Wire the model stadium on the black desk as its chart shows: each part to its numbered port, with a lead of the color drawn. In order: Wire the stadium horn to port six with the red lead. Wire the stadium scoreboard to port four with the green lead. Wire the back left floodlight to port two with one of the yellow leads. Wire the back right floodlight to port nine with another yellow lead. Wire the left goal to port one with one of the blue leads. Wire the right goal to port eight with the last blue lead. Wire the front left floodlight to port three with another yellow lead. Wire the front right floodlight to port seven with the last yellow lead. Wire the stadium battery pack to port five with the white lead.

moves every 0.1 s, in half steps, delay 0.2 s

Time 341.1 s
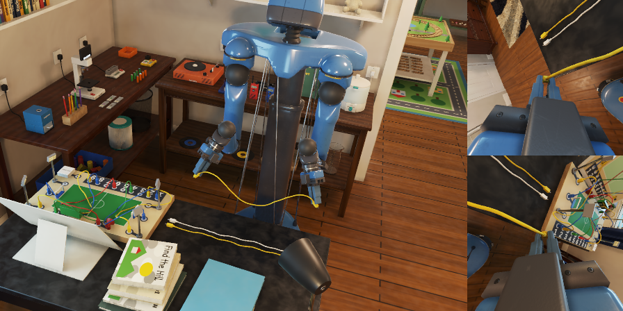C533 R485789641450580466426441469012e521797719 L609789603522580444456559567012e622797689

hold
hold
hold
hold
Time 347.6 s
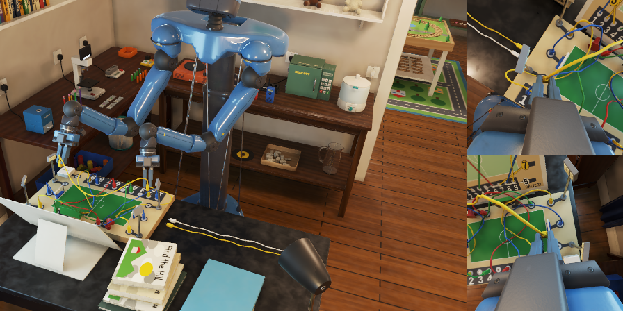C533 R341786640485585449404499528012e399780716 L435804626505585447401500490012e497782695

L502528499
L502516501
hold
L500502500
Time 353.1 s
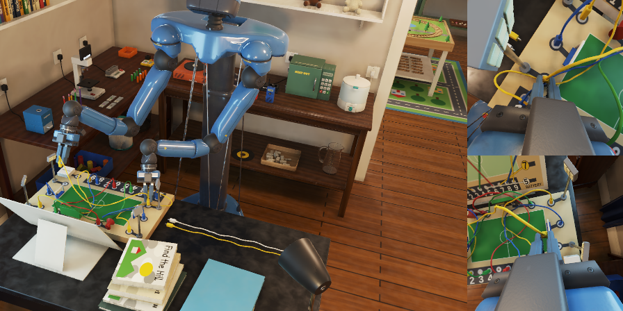C533 R341786640485585449404500528012e399780716 L435819626505585447401500490012e499783696

L500478500
L502480499
L502488499
hold
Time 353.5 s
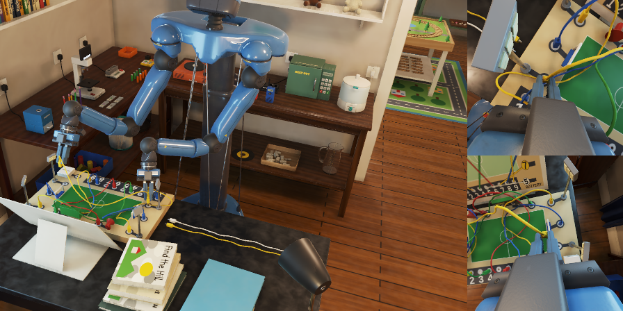C533 R341786640485585449404500528012e399780716 L435815626505585447400500490012e499783696

hold
hold
hold
L502502508
L506506513
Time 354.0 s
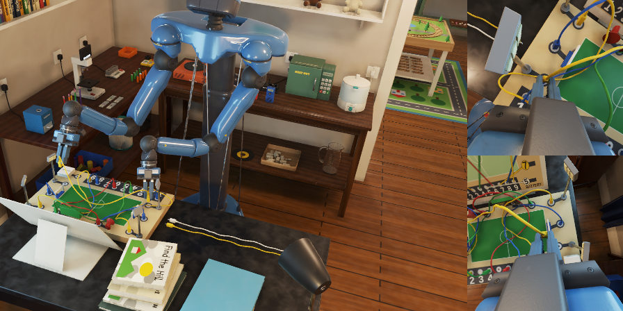C533 R341786640485585449404500528012e399780716 L435814625505585447401500490012e499783696

L508508512
L507510510
L504512507
L501512502
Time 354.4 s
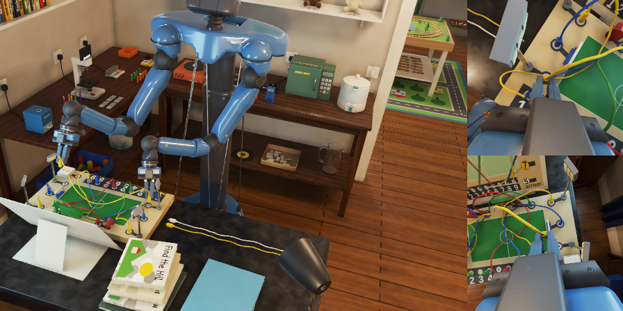C533 R341786640485585449404500528012e399780716 L436816627505585447401500490012e501784698

L499508498
L499502496
L496500489
L492500481
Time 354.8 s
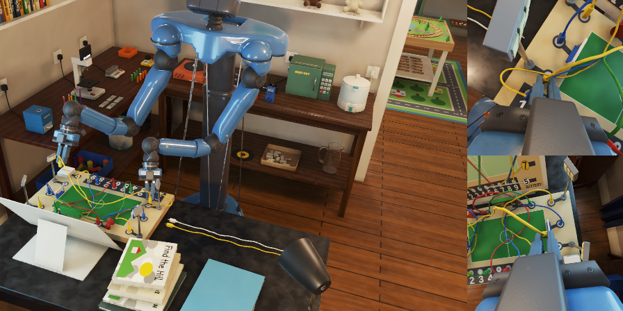C533 R341786640485585449404500528012e399780716 L436818628505585447401500490012e501784698

L491500478
L491500478
L490498476
L491500478
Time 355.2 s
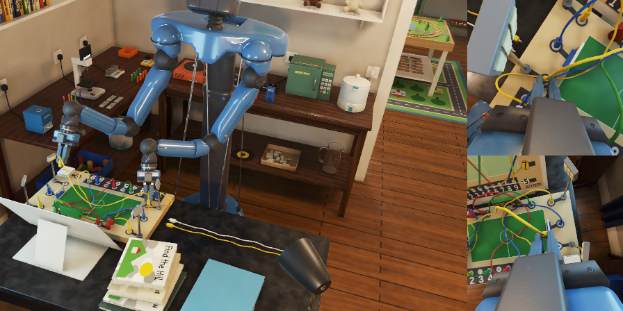C533 R341786640485585449404500528012e399780716 L434818624505585447401500490012e498782695

L494500487
L499498496
L504496507
L508494519
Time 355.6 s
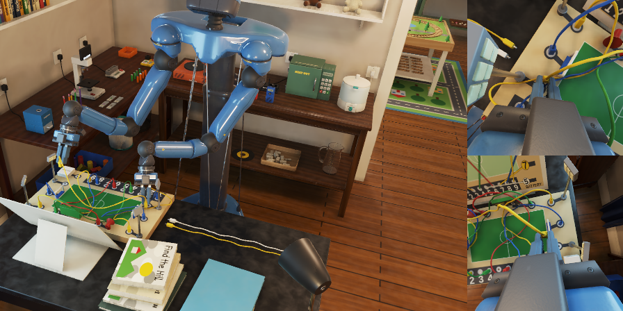C533 R341786640485585449404500528012e399780716 L433818620505585447401500490012e497781693

L510494526
L510492524
L507496515
L504498507
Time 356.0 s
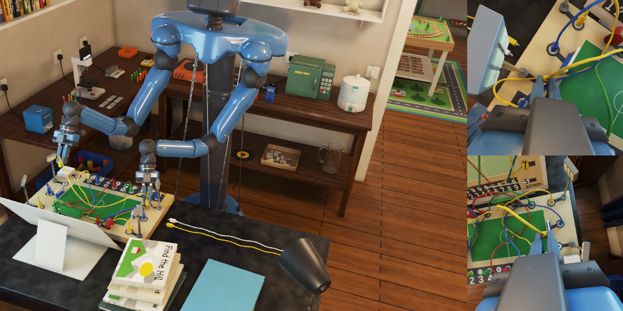C533 R341786640485585449404500528012e399780716 L434817624505585447400499490012e499783696

hold
hold
hold
hold
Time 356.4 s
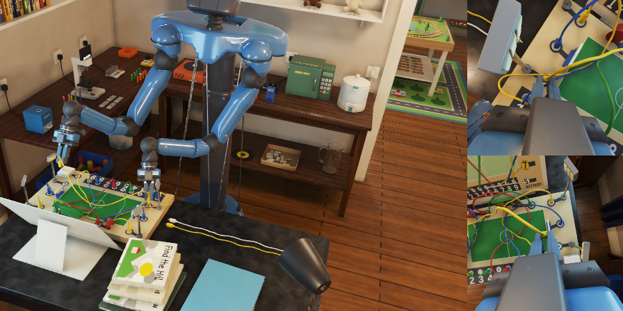C533 R341786640485585449404500528012e399780716 L435816625505585447401500490012e499783696

L499500502
hold
L496502501
L496506501
L499510502
L501514502
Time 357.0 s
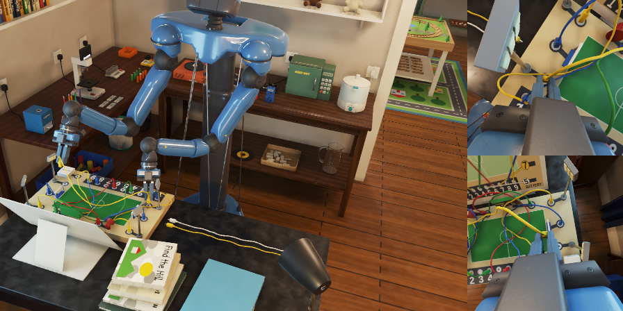C533 R341786640485585449404500528012e399780716 L435817626505585447401500490012e499783696

L501518502
L501520502
L501524502
L501526502
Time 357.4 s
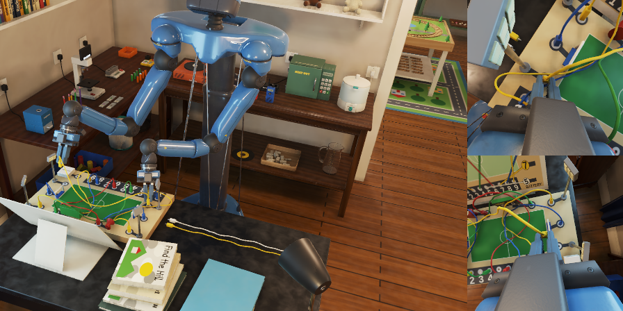C533 R341786640485585449404500528012e399780716 L435819626505584446401500490012e500783697

hold
hold
hold
L501512502
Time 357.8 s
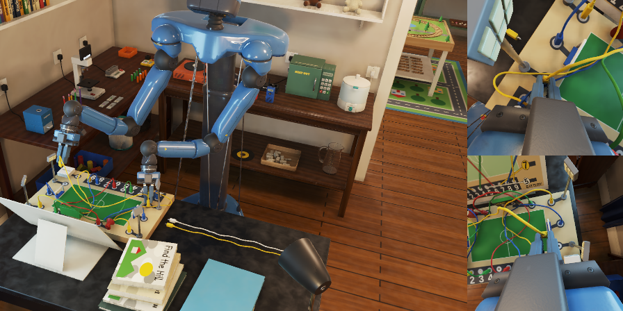C533 R342786641485585449404500528012e399780716 L435820626505584446401499490012e500784697

L501506502
L501500502
L501496502
hold
L499496502502500499500
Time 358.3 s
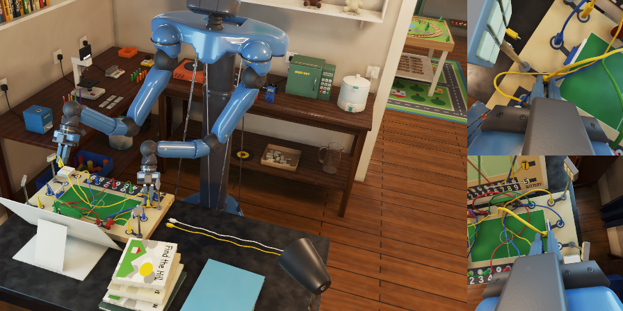C533 R341786640485585449404500528012e399780716 L435820626505585447401500490012e500784697

hold
hold
L499496502500500500510
hold
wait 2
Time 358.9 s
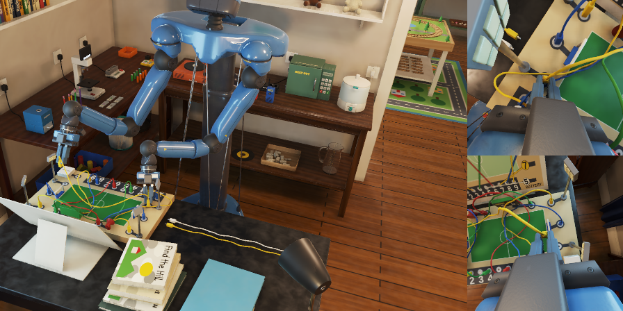C533 R341786640485585449404500528012e399780716 L435820626506585448401501490012e499783696

hold
hold
R502500499 L502500499
R513502502
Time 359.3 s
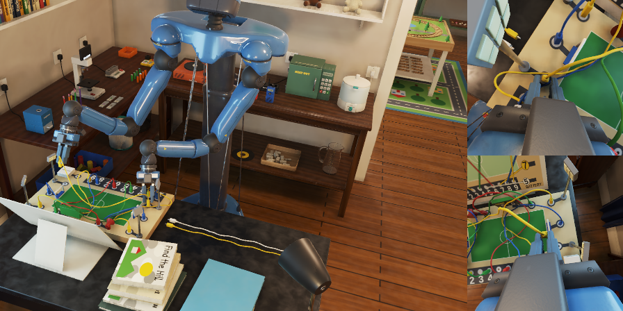C533 R341786640485585449404500528012e399780716 L434820626506585448401500490022e499783696

R528504504 L501498502
R554508506 L499492504
R578510508 L500482508
R593512509 L500466519
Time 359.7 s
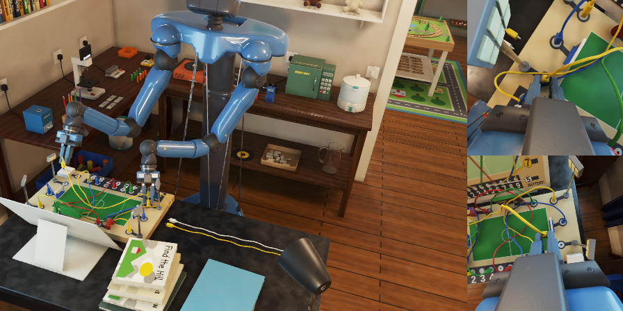C533 R348787641485585449404500528012e403783717 L434819626506585448401500490022e499783697

R599514509 L500452527500500500508
R600516511 L502444535
R600516511 L504442541500500500513
R599516509 L507442550500502500500
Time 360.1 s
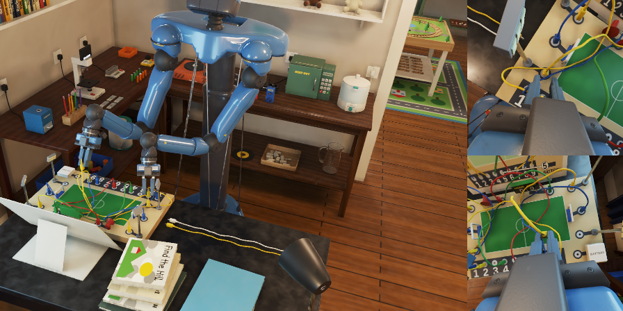C533 R369790643485585449404499528012e416789723 L434810632505585448400500490030e499783698

R599516509 L513444557500504500500
R599516509 L518448557498510501500
R599516509 L520452552497514503500
R599516509 L534464536497518503500
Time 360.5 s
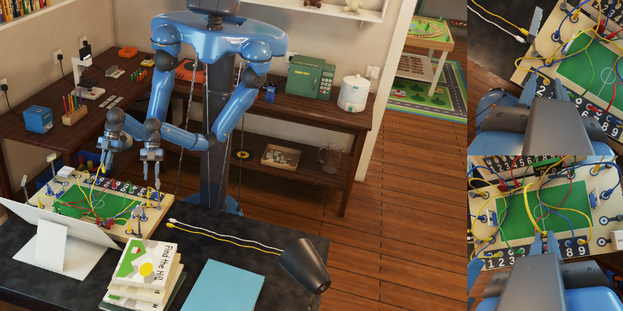C533 R391794645485585449404499528012e427794731 L437797643502585447400499495035e500785703

R597516510 L550476518496520501500
R592520505 L568488502498518501500
R582530500 L579494493499518498500
R563546493 L586498486499518498500
